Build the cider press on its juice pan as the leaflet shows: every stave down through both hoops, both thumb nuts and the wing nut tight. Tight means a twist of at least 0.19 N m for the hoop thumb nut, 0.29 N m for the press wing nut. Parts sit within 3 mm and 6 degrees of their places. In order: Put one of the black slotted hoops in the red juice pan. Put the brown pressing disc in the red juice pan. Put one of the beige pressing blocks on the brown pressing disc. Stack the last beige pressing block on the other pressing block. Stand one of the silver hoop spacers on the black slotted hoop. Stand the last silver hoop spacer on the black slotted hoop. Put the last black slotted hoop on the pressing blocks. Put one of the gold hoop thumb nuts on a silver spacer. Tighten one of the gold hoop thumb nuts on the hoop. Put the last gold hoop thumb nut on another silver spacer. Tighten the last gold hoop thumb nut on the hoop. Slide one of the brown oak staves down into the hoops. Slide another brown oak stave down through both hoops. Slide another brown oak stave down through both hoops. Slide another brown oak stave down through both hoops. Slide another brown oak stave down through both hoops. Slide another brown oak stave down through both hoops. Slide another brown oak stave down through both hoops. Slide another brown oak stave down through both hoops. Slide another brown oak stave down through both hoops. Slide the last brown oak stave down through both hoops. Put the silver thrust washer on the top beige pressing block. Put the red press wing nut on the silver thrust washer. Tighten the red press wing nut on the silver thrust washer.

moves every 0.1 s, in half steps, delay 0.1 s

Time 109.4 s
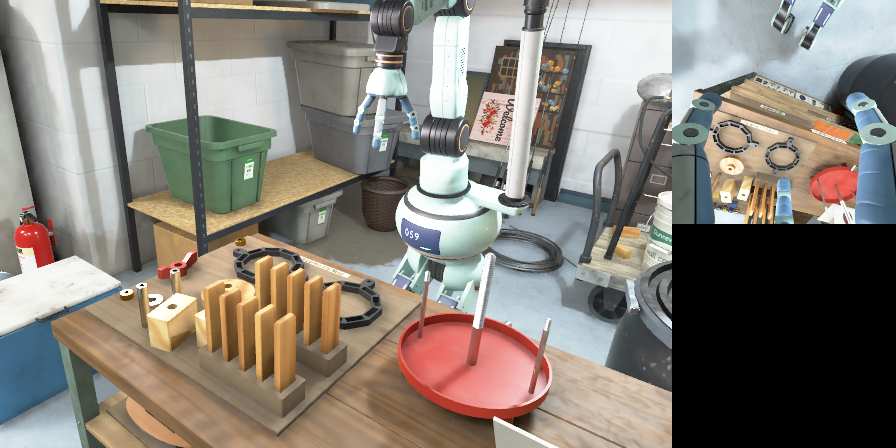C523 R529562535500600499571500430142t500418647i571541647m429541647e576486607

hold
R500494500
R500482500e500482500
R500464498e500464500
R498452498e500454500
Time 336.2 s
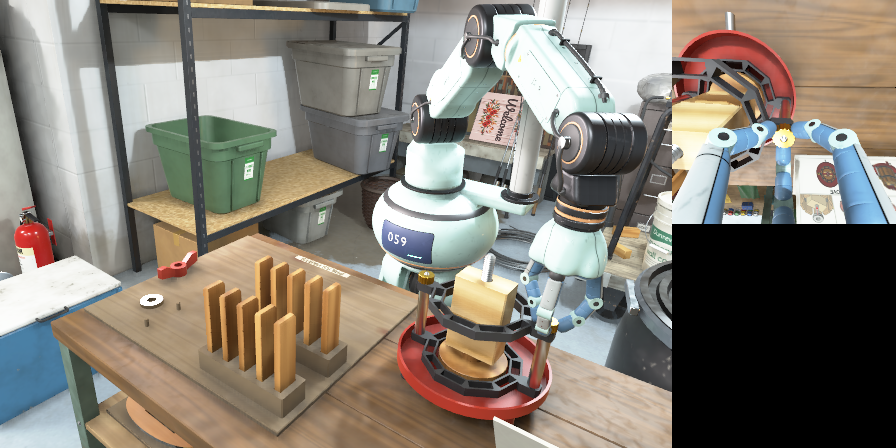C523 R577593394498600501520501402019t500482646i515509645m485508645e569505476

R504500500498604502500
R502500500498604502500i493494497m509496496
R502500500498608502500
R502500500498606502500
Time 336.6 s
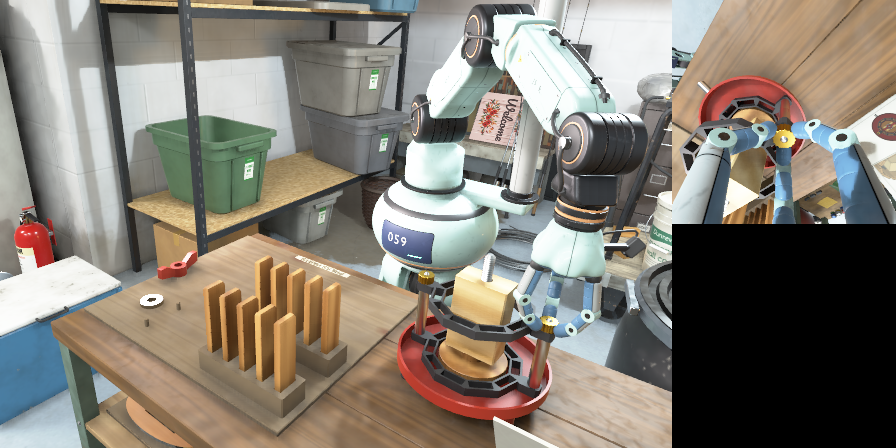C523 R578593394498600501452500412019t500482646i515509646m485509646e569505476

R502500498498604504500
R502500498498604504500
R502500498498606502500
R502500498498606502500
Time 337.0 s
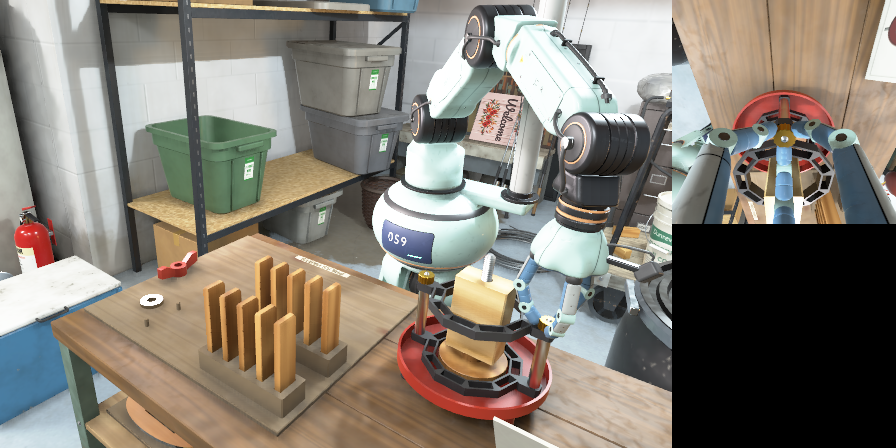C523 R578593394497600501404498474019t500483646i515509646m485509646e570506476

R502500500498606502500
R502500500498604504500
R500500498498606504500t500506497i491493495m508494495
R500500498498606504500
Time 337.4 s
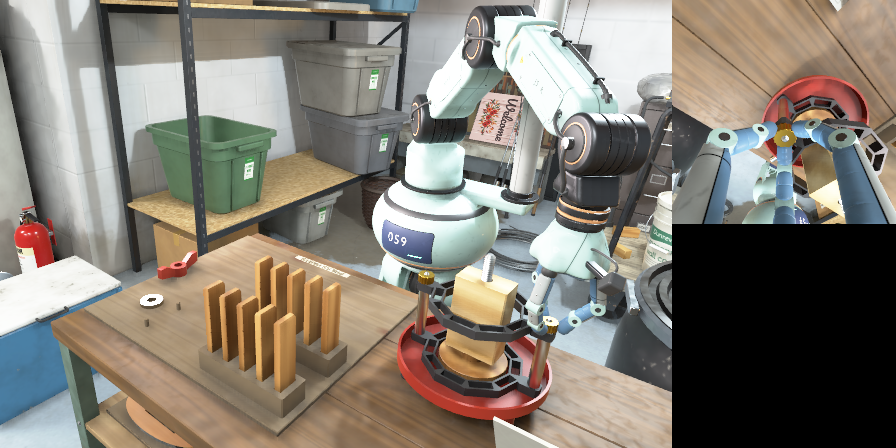C523 R578593394497600502420497560019t500483646i516509646m486509645e570506476

R500500500498598502500
R502500500498560502500t500505498i492497496m506496497
Rt500503499i491501497m504497498
R500500500500504500500t500504498i489503496m505496497
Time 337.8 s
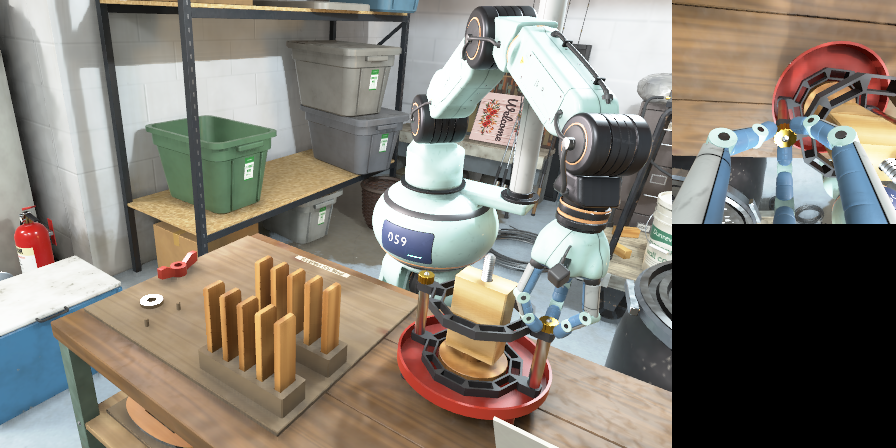C523 R578593394497600502455497589020t500483646i519505646m486510645e570506476

Ri487502496m505494497
Rt500505498i486502495m507493496
Rt500504498i489501496m506494496
Rt500501500i496501499m502498499
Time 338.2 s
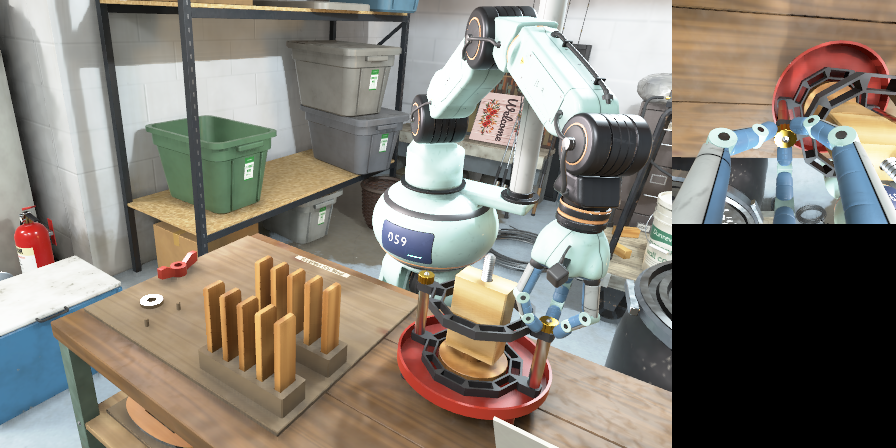C523 R578593394497600502456497590020t500483645i519505646m485510645e570506476

Rt500499500i501501500m499501500
Rt500497500i503502500m497502500
Rt500497500i503502500
hold
R500500500500492500500t500498500i501502500m498501500
R500498500502456500500t500498501i500503501m498501501
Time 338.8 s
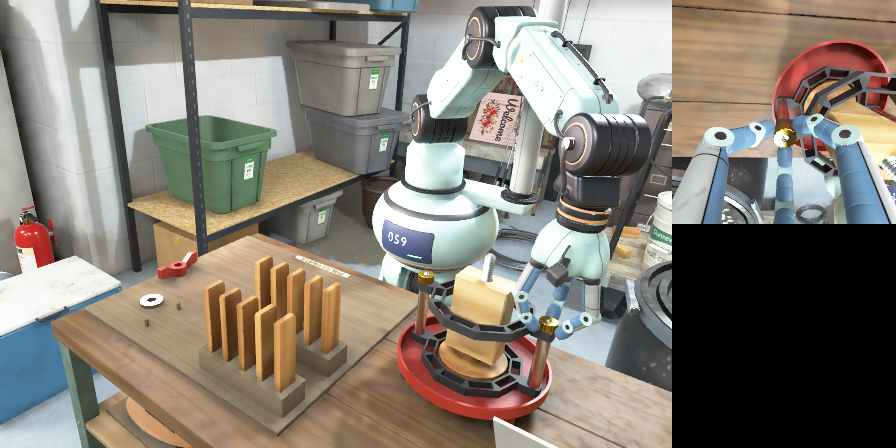C523 R578593394497600502455497589027t500479646i522507646m482511645e570506476

R500496500504416500500t500498501i499503501m498500501
R502496500506398500500t500498501i499503501m498500501
R502496500508394500500i499502500
R500498500508396498500t500499500
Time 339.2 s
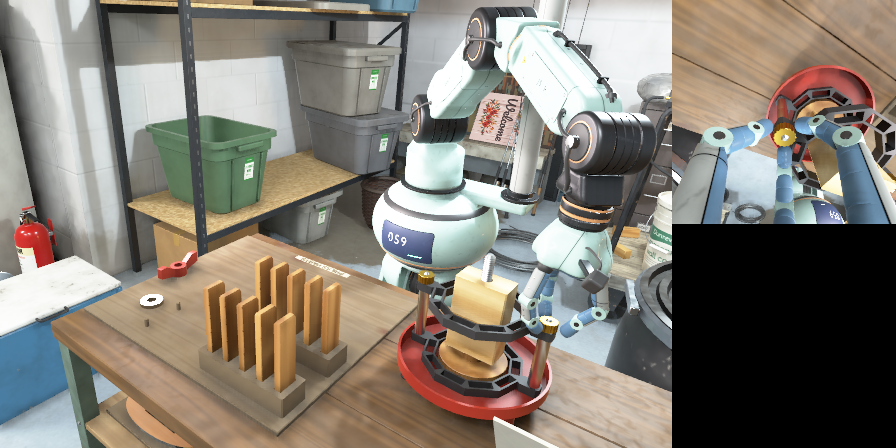C523 R578592394495600503416495555031t500477647i521511647m480512646e570507475

R500498498508396496500
R500498500506396494500
R500500500506394494500
R498500500506394494500
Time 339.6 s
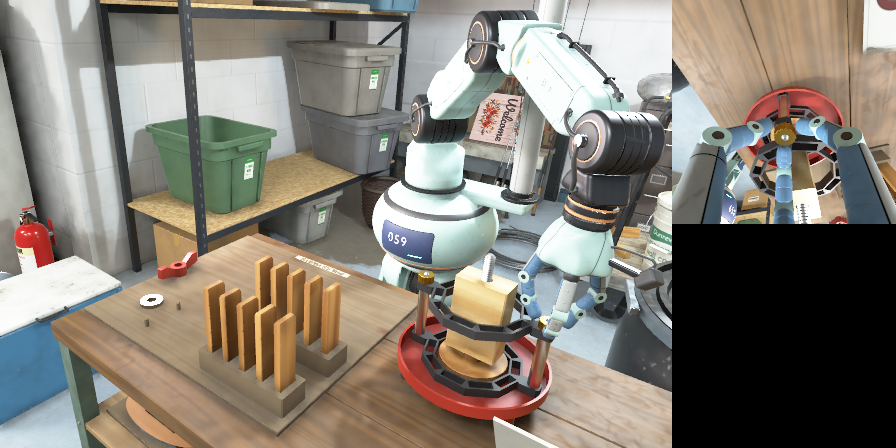C523 R578592394494600504403495478031t500476647i521512647m480512646e571507475

R500500500506396494500
R500500500506396494500
R500500500506396494500
R500500500506394494500
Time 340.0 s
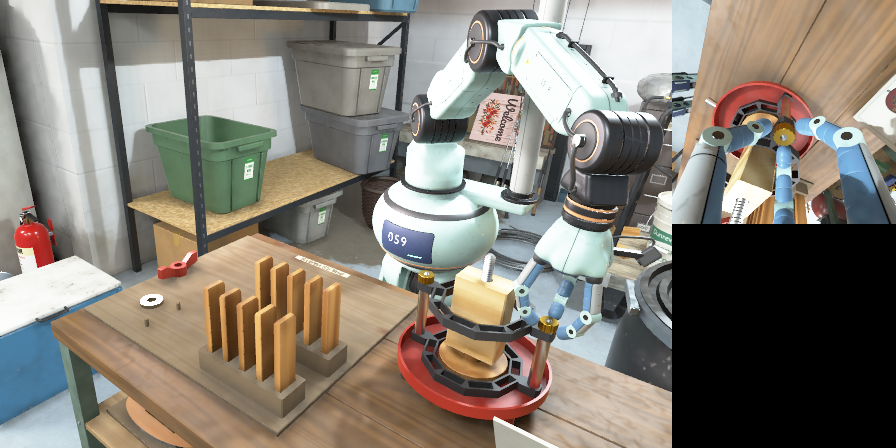C523 R578592394494600504448501415031t500476647i521512647m480512646e571507475

R500500500506394494500
R500500500506394494500
R500500500506396494500
R500500500506396494500
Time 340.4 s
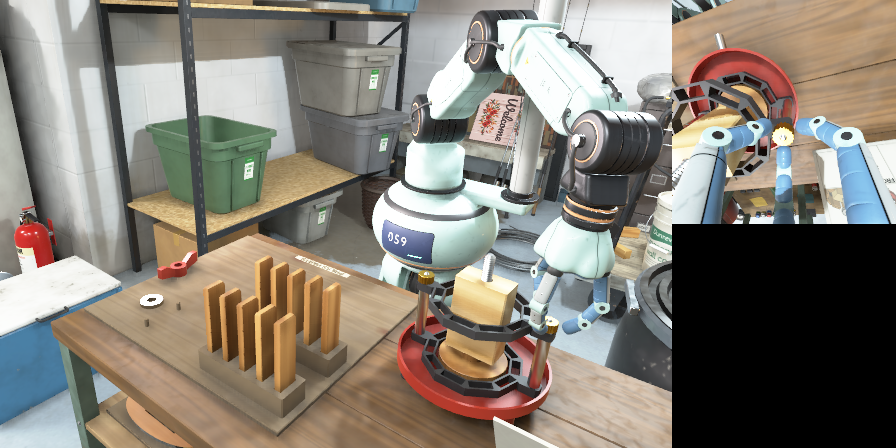C523 R578592394495600504535506407031t500476647i521512647m480512646e571508475

R500500500506394494500
R500500500506396494500
R500500500504396494500
R500500500504394494500
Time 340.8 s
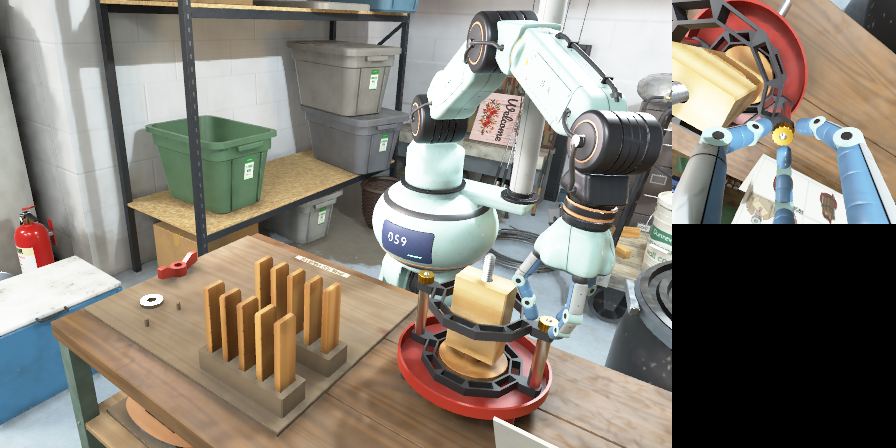C523 R578592394495600505587507451031t500476647i521512647m480512646e571508475

R500500500506396494500
R500500500506396494500
R500502500506396494500
R500502500504394494500
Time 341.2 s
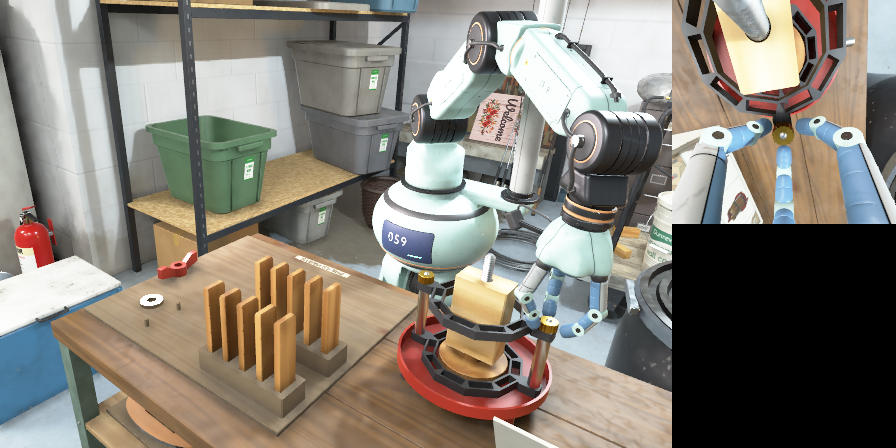C523 R578592394495600505596503528031t500476647i521512647m480512646e570508475

R500502500502396492500
R500502502500392492500
R500504502498402492500
R500504500498440494500
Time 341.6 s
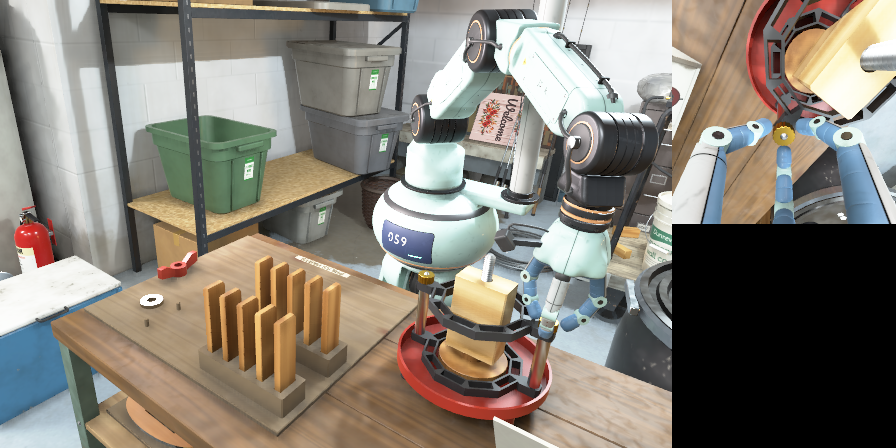C523 R578592394497600503537499593031t500476647i521512647m480512646e570506476

R500502500500478498500
hold
R500500498
hold
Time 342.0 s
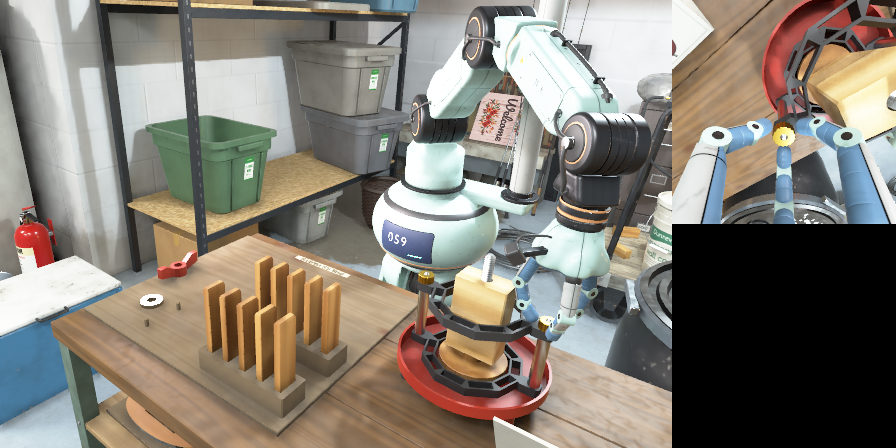C523 R578593394498600502519498598031t500476647i520512647m480512646e570506476

hold
Rt500506500i495497500m505497500
Rt500502499i498499499m502499499
Rt500505498i493496497m506496497
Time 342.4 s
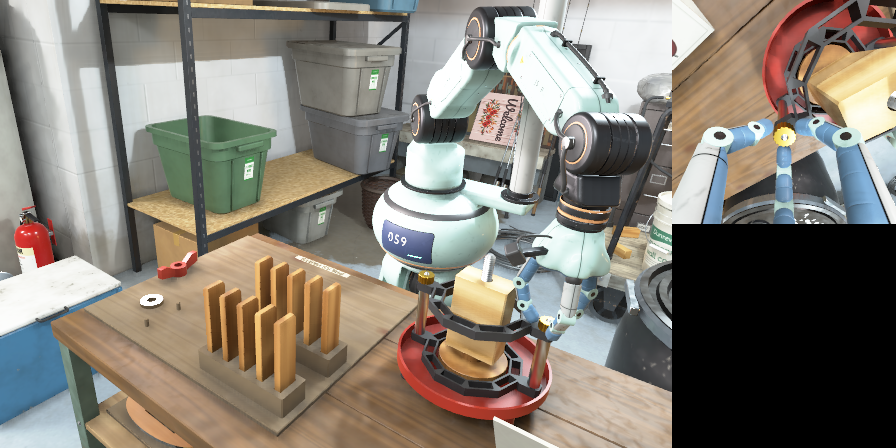C523 R578593394498600502520498598027t500479647i519511647m482511647e570506476

Rt500508497i489494495m510494495
Rt500509497i489493495m510494496
R500500500t500504499i494496498m505497499
hold
Ri493496497m505498498
R500500500498508500500
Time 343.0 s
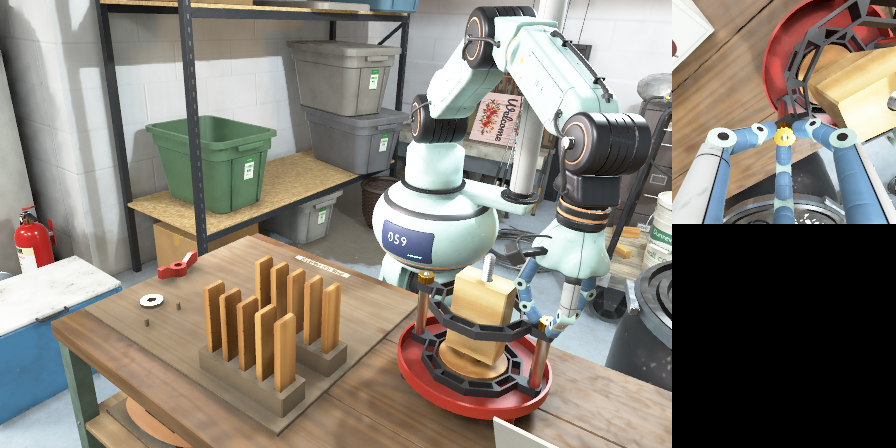C523 R578593394498600502520498598020t500482646i516509646m485508645e570506476

R500500500498546502500
R500502500500584502500
R500502500498600502500
R500502502498606504500t500506497i491496496m506497497
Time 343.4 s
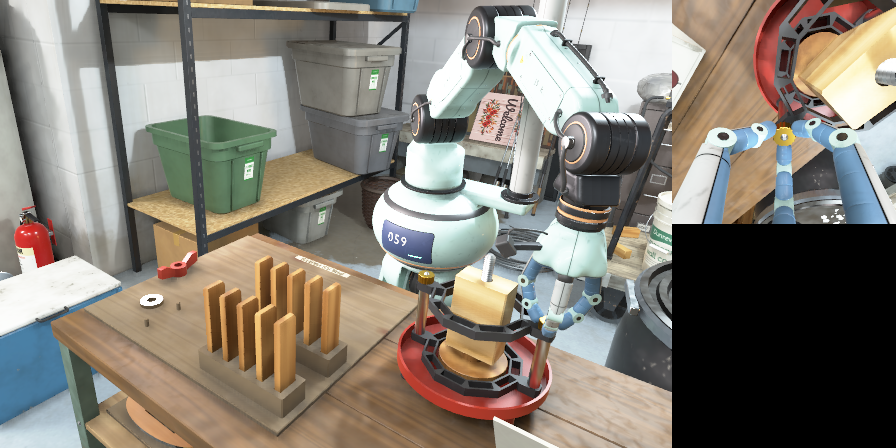C523 R578593394498600502551499586020t500482646i516509646m486508645e570506476

R500502502498606504500i490495495m507496496
R500502502498604502500t500507497
R500500502498606502500
R500500502498604502500i491496496m508497497
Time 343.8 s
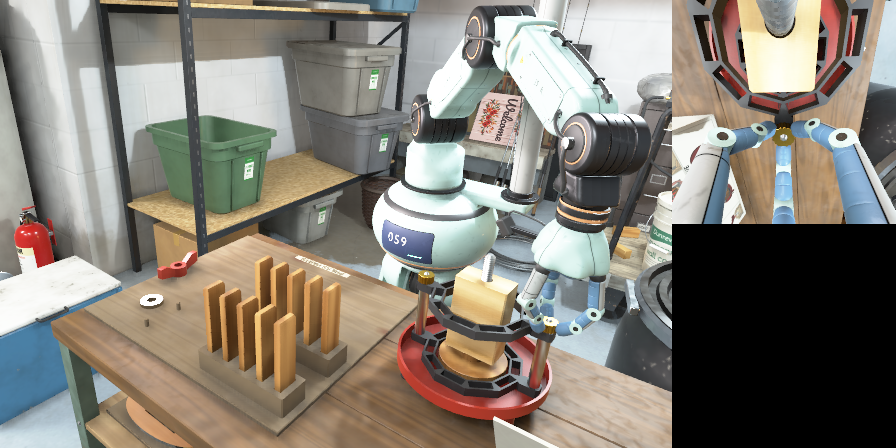C523 R578593394498600501597502523019t500481646i515508645m485507645e569506476

R500500502498604502500
R502500502500598502500
R502500502500562502500
hold
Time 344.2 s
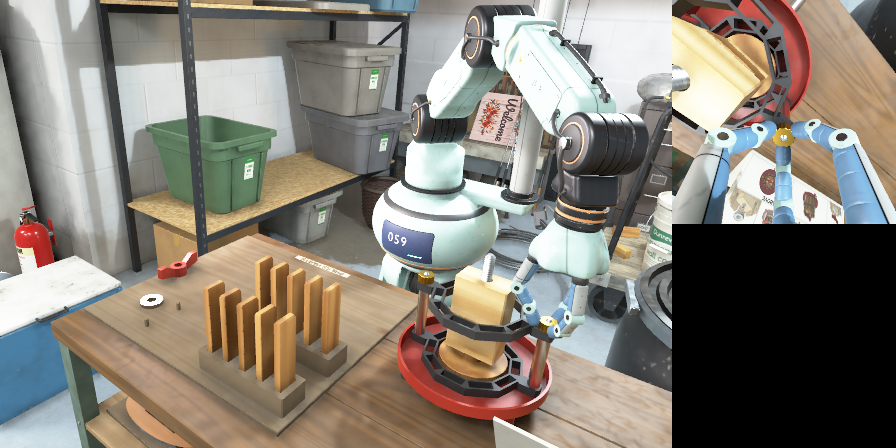C523 R578593394498600502585502448019t500482646i515509645m485508645e569506476

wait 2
Rt500504498i496497498m505498498
Rt500499500i500499500m501500500
Rt500498500i502501500m498501500
Rt500497500i503502500m497502500
hold
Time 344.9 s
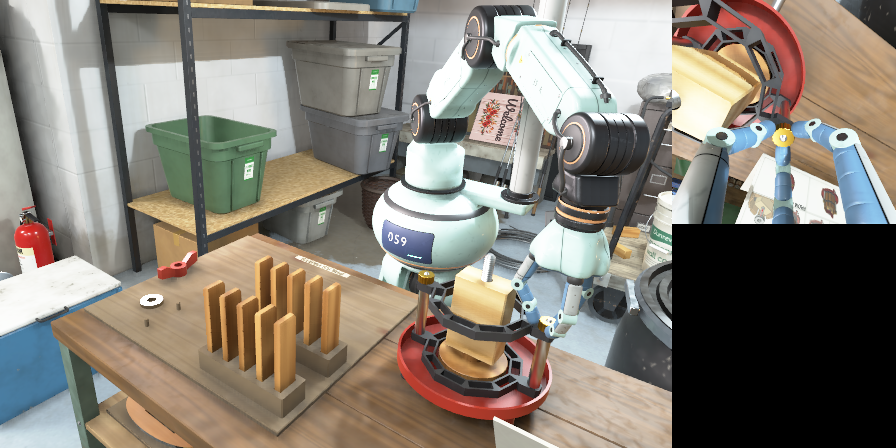C523 R578593394498600502580503440023t500480646i516509645m483508645e569506476

hold
R500500500502480500500
R500498500502444500500
R500496498504420500500
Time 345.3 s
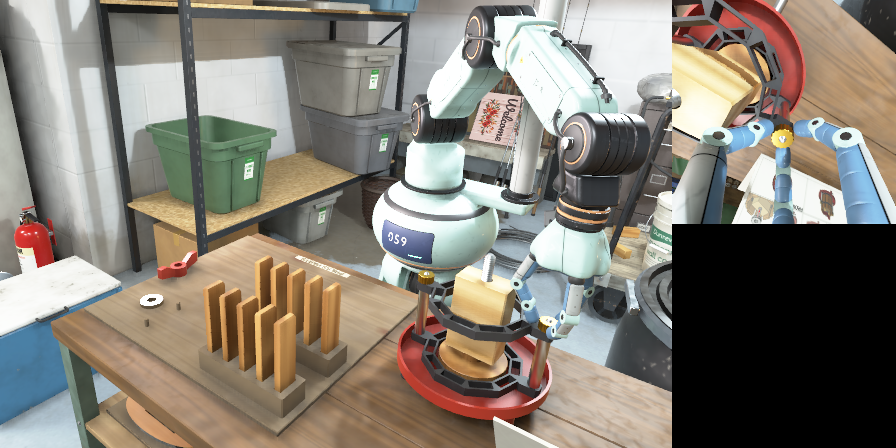C523 R578593394498600502584503445027t500478646i518511645m481510645e570506476

R500496498506412500500
R500500500504412498500t500499501i501501501m499501501
R500504500500412494500i502501501m498502501
R500502500498432494500t500499501
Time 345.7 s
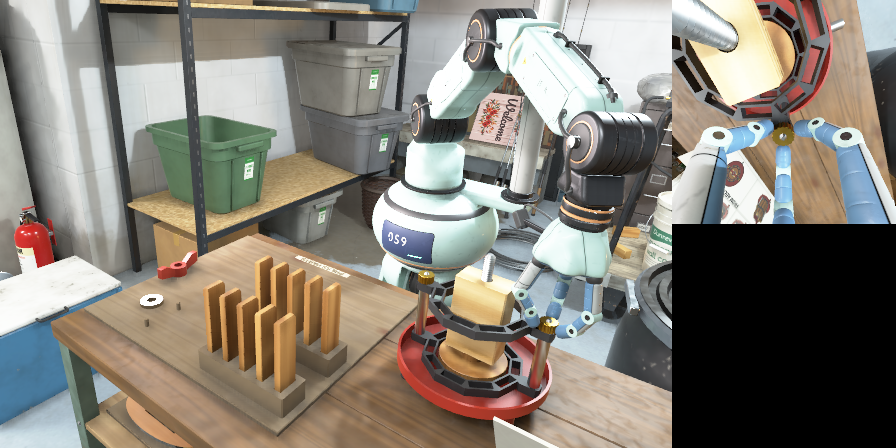C523 R578592394496600503600504506027t500478646i518511646m481510645e570507475

R500502502500468496500t500499500
R500500500
R500500500500500500500
R500500500i501500500
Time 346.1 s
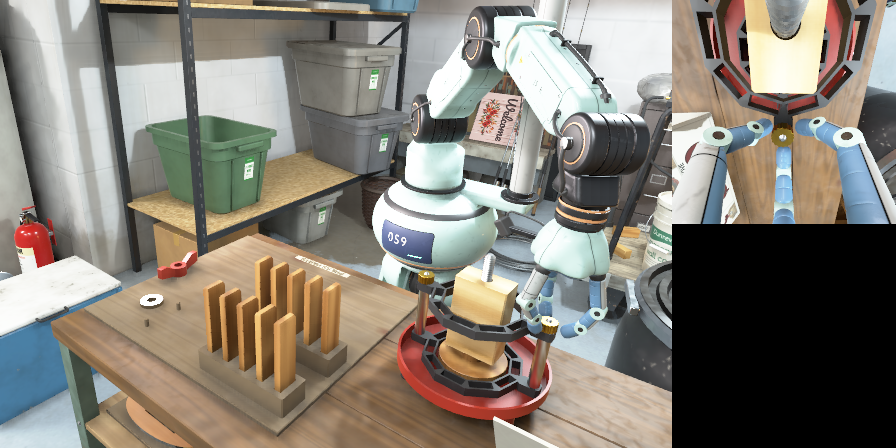C523 R578593394498600502593501537031t500476647i520512646m480511646e569506476

hold
Rt500511500i491495500m509495500
Rt500504498i495497498m505498498
R498500498t500503500i497498500m503499500
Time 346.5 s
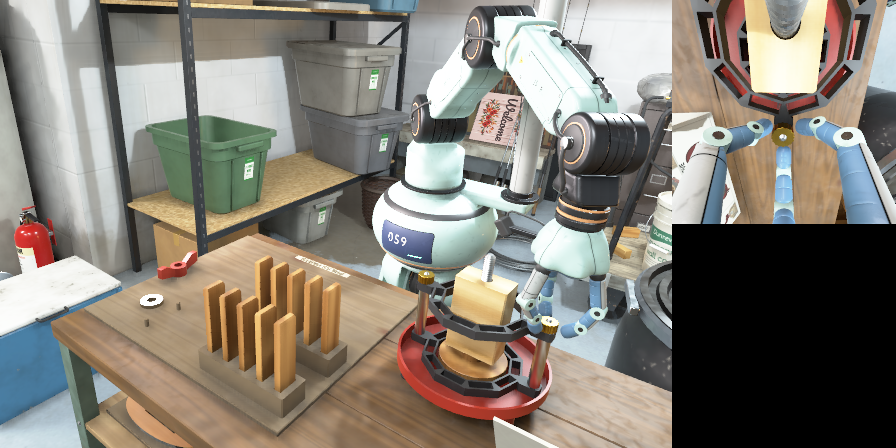C523 R578593394498600502593501536028t500479647i519511647m481511646e569506476

Rt500503499i498499499m502499499
R500498500t500511496i489493495m511493495
Rt500515494i483490491m516490492
Rm515491492
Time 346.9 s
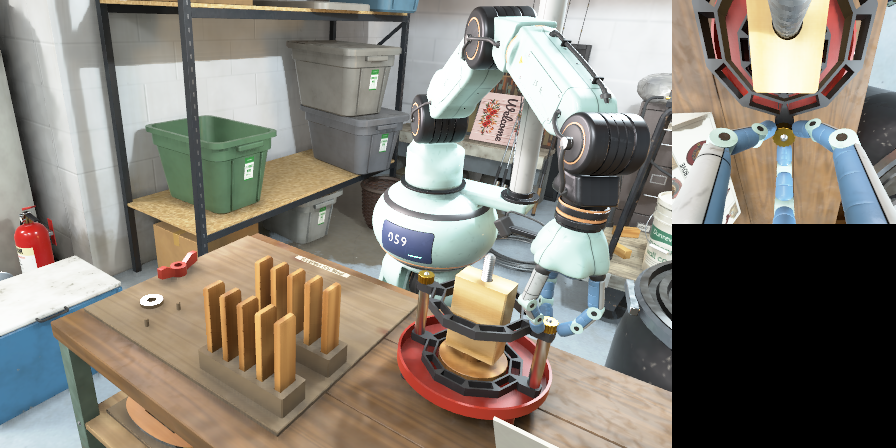C523 R578593394498600502593501536019t500483646i515509646m486509646e569506476

hold
Ri484490491
R500500500500520500500t500514493i484489490m515490491
R500500500498558502500i483489490m516490491
R500500500498584502500t500515493
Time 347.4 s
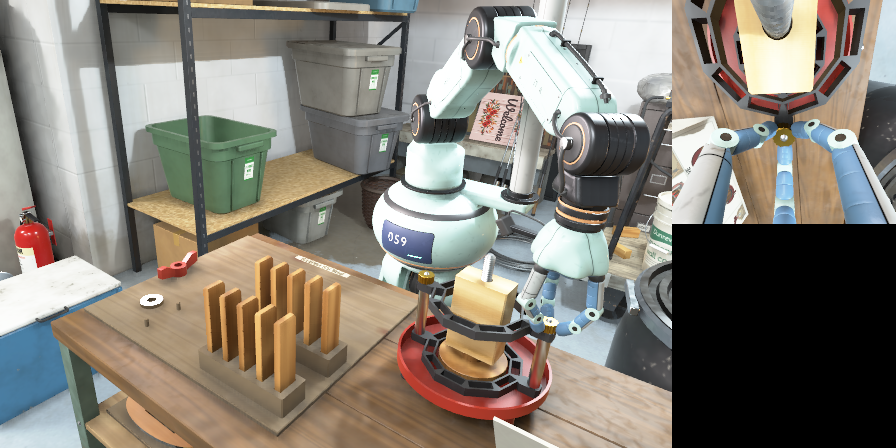C523 R578593394498600502598502517018t500483646i515509646m486509646e569506476

R500502500498592502500t500516492i481488489m517488490
R500502504500592502500t500518491i477489487m515487490
R502502510500594502500t500519490i473489485m512487490
R505502514502594502500i471488484m513489489
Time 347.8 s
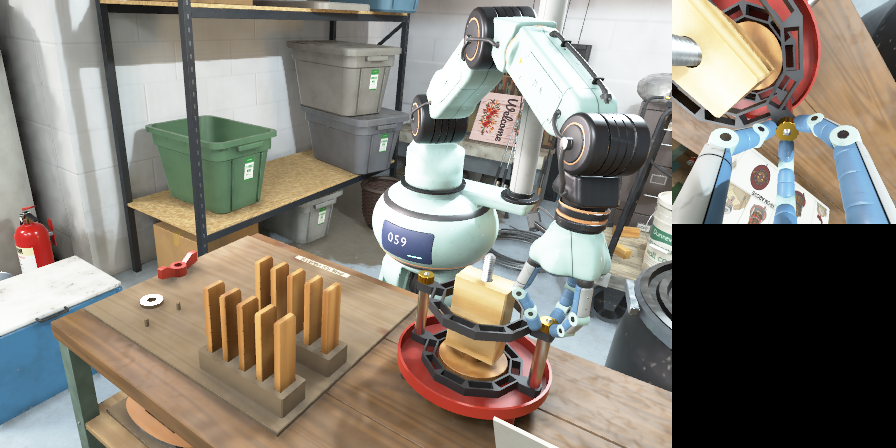C523 R577593392498600500587502451017t500484646i525509648m495503642e569506475

R509502516502596500500i468487483m511494492
R508502508500596502500t500515492i474484485m515497491
R508502504498592502500i478481486m517498491
R510502502498572502500
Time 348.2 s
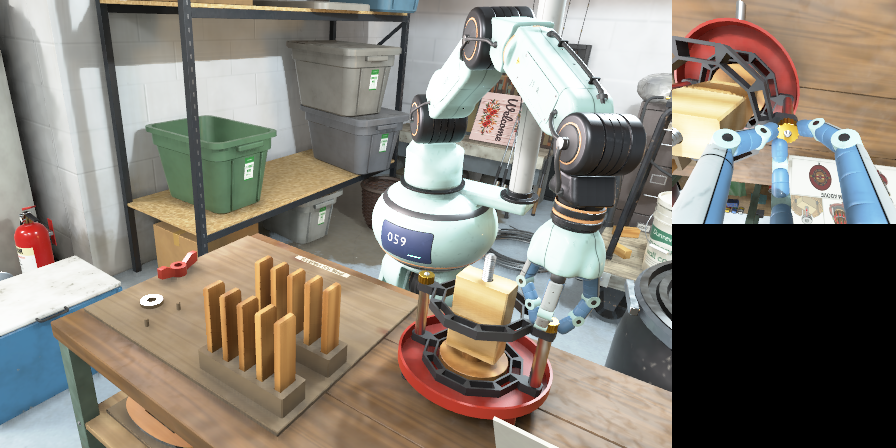C523 R576593394498600502542503409015t500485646i518512647m491499641e569506476

R512502503500534500500i478481486m517500491
hold
hold
Rt499512494i481486490m511497494
R512500501t500504498i493495497m504500498
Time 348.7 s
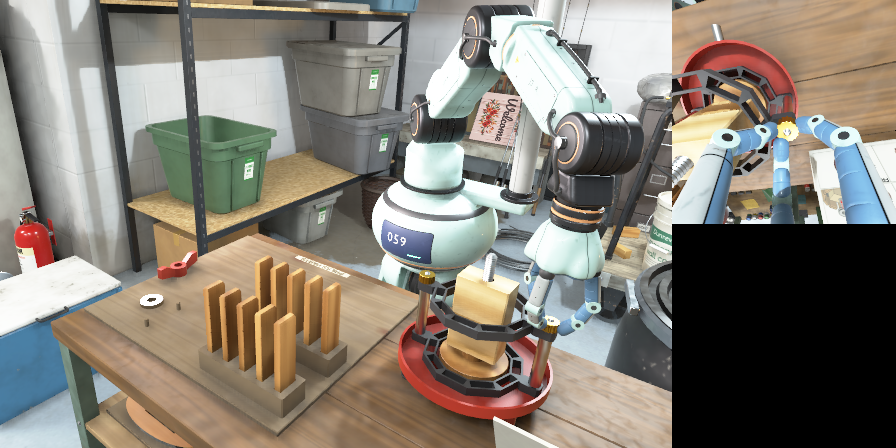C523 R576593394498600501520502402015t500485646i521510648m492500641e569506476

Rt500499500i501500500m499501500
Rt500497500i503502500m498502500
Rt500496499i505503500m497503500
Rt500495499i502503499m494508502
Rt500495500i499501499m492510503
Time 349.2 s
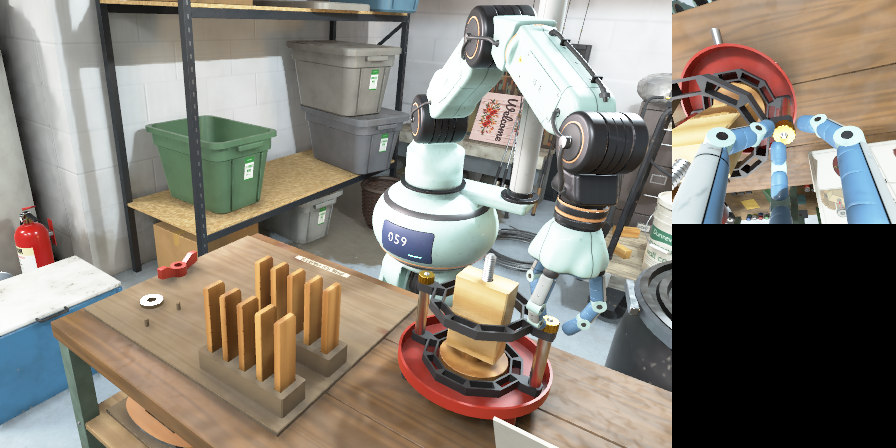C523 R578593394498600502520502402026t500479646i525512648m485501643e569506476

Ri497500499m491511504
Rm495507503
R500498500m499503501
R500494500i499500500m502500500
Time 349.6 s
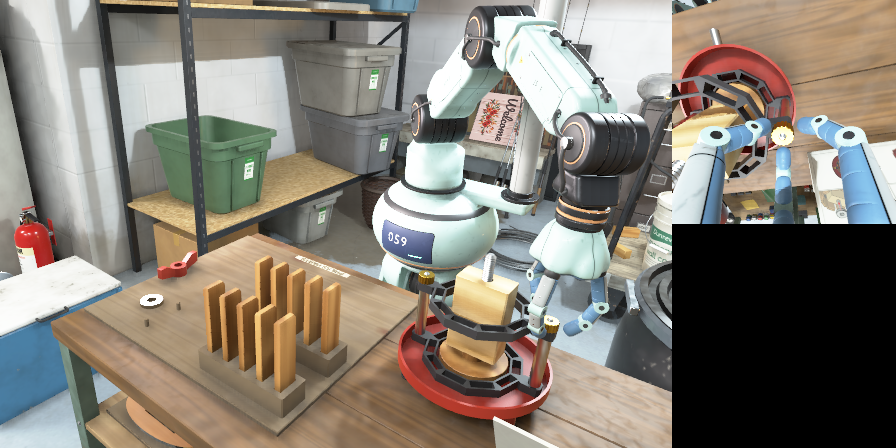C523 R578593394498600502520502402035t500475646i522513647m477513647e569506476

R500490500
R500488500m501499500
R500488500
R500490500
